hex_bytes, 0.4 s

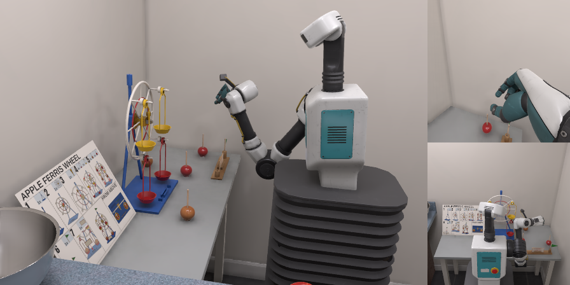R 34 410 1708, -57 68 46, 16 -45 88, 8, tips 15 31 124, 15 63 125, 6 44 75, -10 40 66, -22 39 59. Base. Camera 738, 1 34 94, 100 -4 0

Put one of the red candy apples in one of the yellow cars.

7E37F388C80D77B75DEAE800800800800800800800800800800800800800800800800800804
